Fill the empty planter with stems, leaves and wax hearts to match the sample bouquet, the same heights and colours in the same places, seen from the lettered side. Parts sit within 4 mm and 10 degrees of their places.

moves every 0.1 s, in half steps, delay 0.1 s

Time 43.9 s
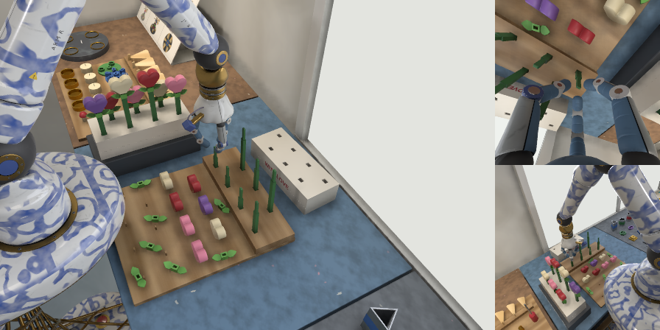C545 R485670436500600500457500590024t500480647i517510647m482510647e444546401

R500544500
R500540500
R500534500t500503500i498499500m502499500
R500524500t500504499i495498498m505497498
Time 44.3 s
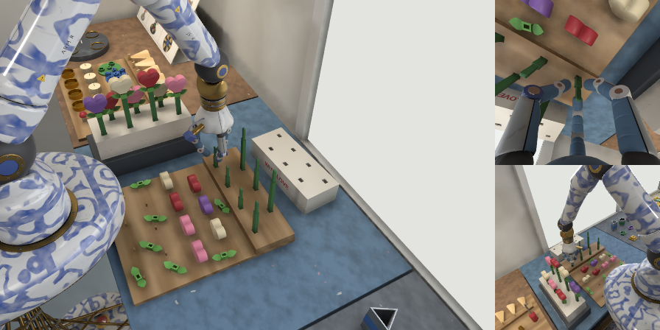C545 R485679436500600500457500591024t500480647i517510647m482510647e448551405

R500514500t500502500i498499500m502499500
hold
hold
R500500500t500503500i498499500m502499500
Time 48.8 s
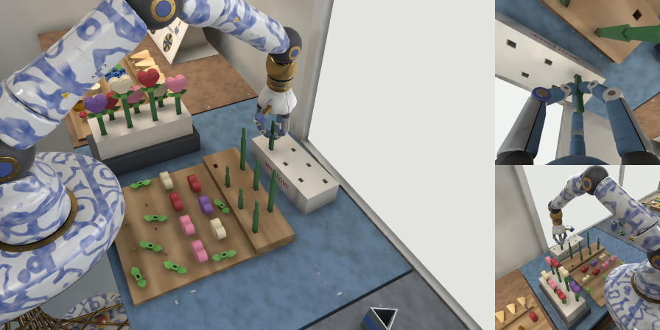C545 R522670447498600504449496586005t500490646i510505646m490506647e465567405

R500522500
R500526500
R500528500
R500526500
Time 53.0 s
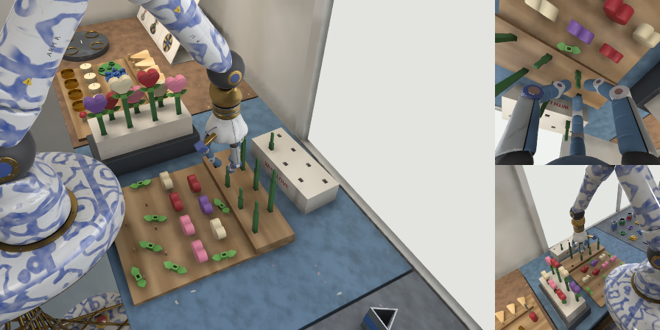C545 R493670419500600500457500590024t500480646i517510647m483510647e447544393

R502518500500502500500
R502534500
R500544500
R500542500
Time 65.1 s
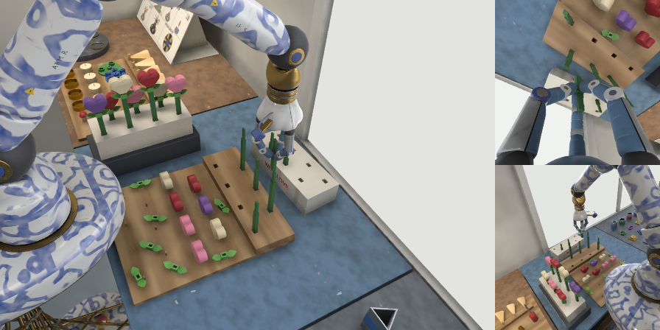C545 R522653411500600500452500588005t500490646i511506646m491504647e455547385

R576546534500494498500t500502500i493498497m508499497
R561558528500494498500e549570528
R539556517
R519548508t500502499
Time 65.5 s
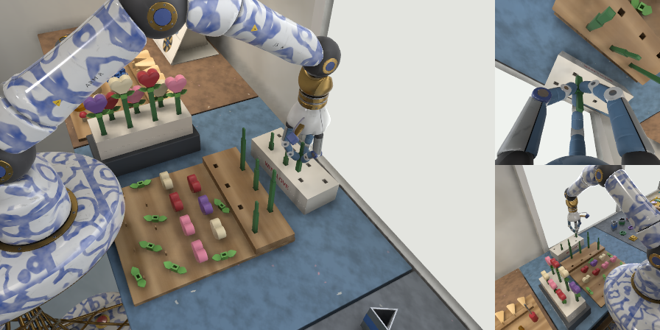C545 R537663418499600499449500586005t500490646i511506646m491505647e469563391

R505528503i493498497
R502510500
hold
hold
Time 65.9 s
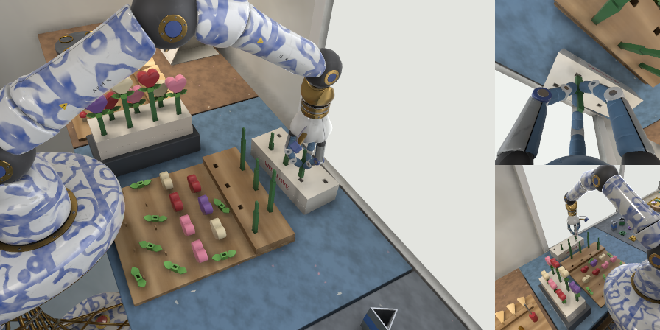C545 R539668419500600500449500586005t500491646i511506646m491505647e472568393

R500504498504498499500
R502510498508496500500
R504512499506496499500
R502516498
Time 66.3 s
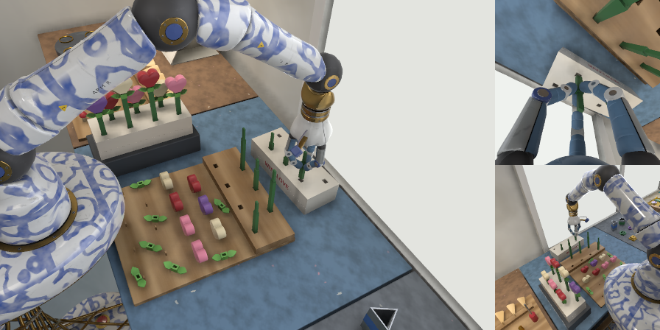C545 R539669418500600503447497585005t500491646i511506646m491505647e472568391

R500520500i493499497
R498522500t500501499
R498526500m508498496
R500528500i493498497
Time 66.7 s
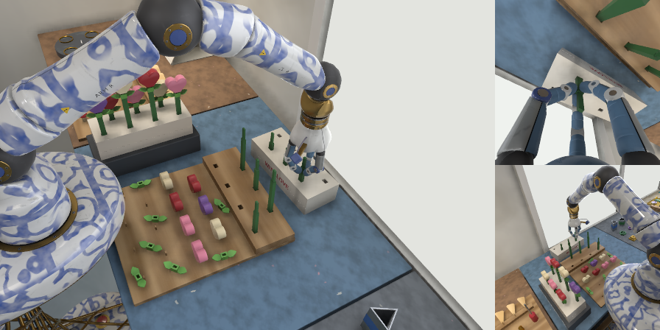C545 R539674418500600504447497585005t500490646i511506646m491505647e473570391

R500528500
R500522500
R500512500
hold
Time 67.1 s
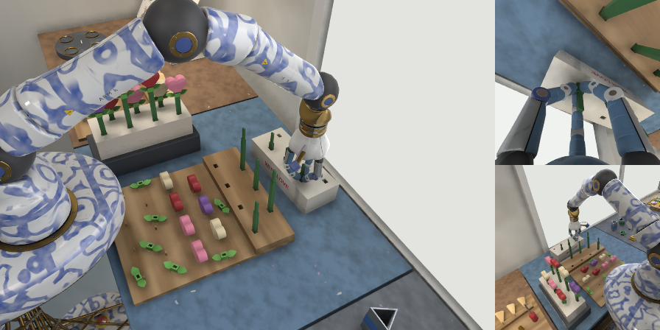C545 R539679419500600504447497585005t500490646i511506646m491505647e475573391

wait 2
Rt500501500i496499498m504499498
Rt500501500i499500500m501500500
Rt500499500i501501500m499500500
Rt500498500i502501500m499501500
Rt500497500i502501500m498501500
Rt500496500i503502500m498502500
Rt500493500i505503500m494504499
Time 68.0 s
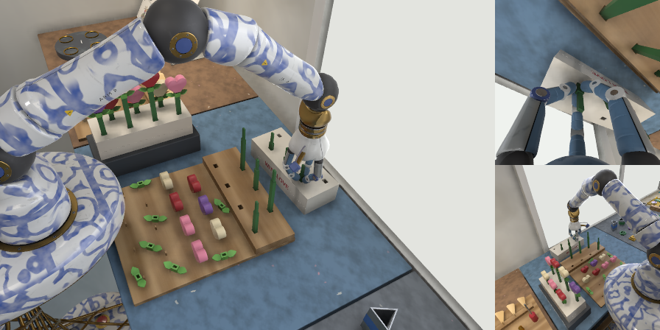C545 R539679418500600504447497585009t500488646i513507647m489506647e475573391

Ri503502500
hold
hold
R500490500
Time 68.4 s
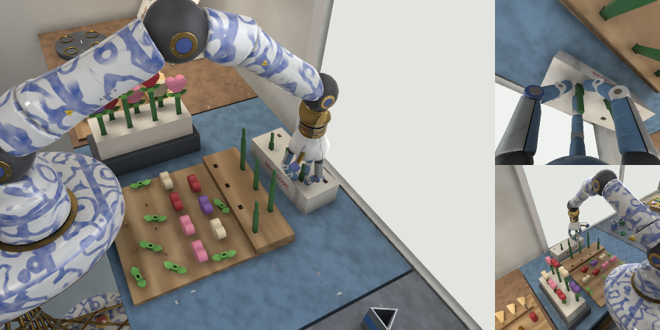C545 R539680418500600504447497585021t500482646i516509647m484509646e475573391

R500474500
R498456500
R498440500
R486436499500502502500t500498500i501501500m499501500
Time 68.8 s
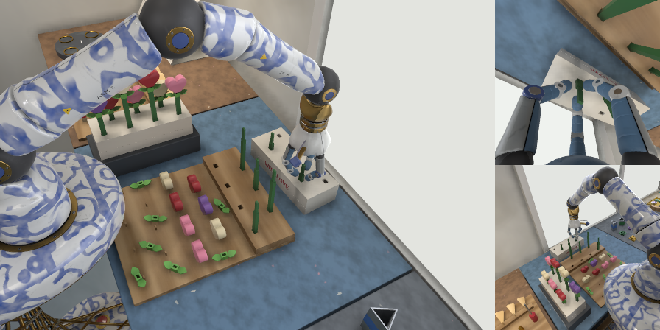C545 R539674418500600504447497585021t500482646i516509647m483509646e474570391

R464442498498504502500
R439450498498508500500
R421458496498510500500
R413470495496512501500
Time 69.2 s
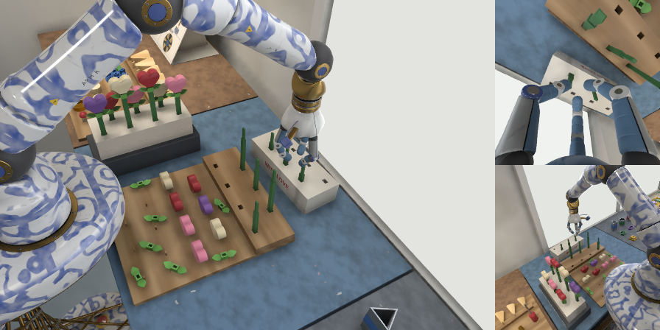C545 R531661418501600503450498586024t500480646i517510647m482510646e466559390

R413486495495512503500
R431504497497508503500
R456518496500504502500
R478520499
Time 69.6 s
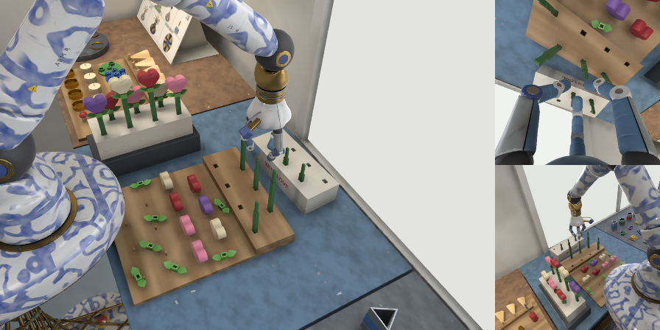C545 R514658417500600501457500590024t500480646i517510647m482510646e454547389

R492510500
hold
hold
R500508500498502500500
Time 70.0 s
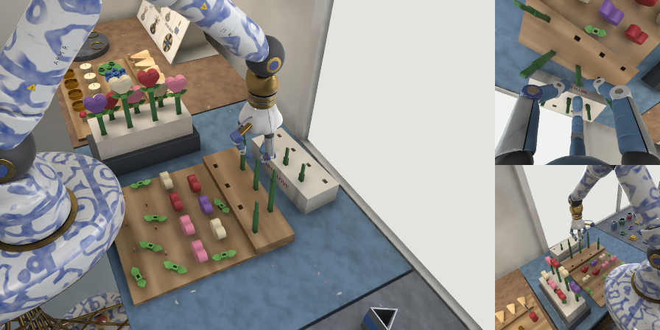C545 R511661417500600501457499590024t500480646i517510647m482510646e453547389

R500520500
R500536500500500500500
R500546500
R500544500
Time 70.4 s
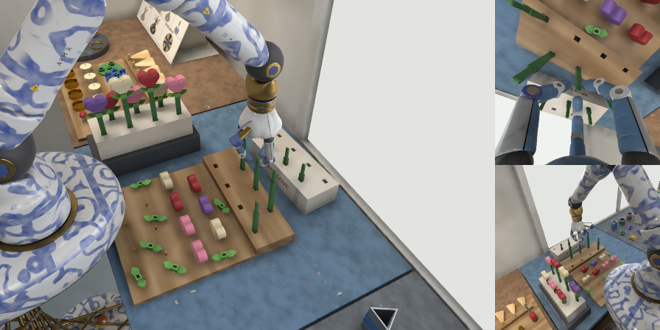C545 R511665417500600500458500591024t500480646i517510647m482510646e455549390

R500534500t500502500i498498500m502499500e511518513
R500524500i497498498m502499499
R500514500t500504499i494496497m505497498
Rt500499500i499500500m500500501
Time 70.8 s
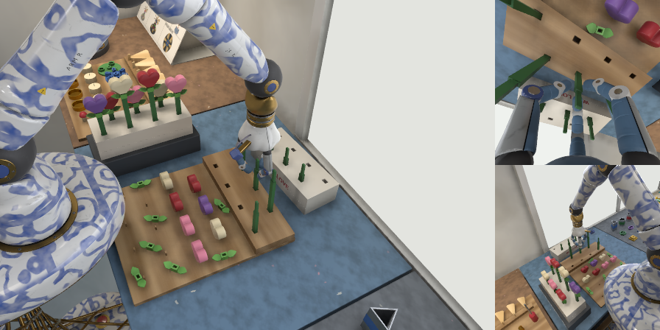C545 R511673417500600500458500591022t500481646i516509646m483510646e458553393

R500500500t500502499i497498499m503498499
Rt500500501i502501502m499500501
Rt500503501i498499501m503498501
Rt500503501i498499501
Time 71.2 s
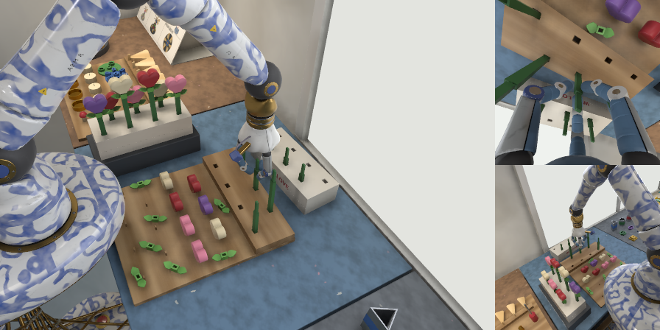C545 R511674417500600500458500591017t500483646i514508646m485508646e459553393

Rt500505500i496498500m504498500
Rt500505500i496498500m505497500
Rt500505500i496498500m505497500
Rt500505500i500499500m501500500
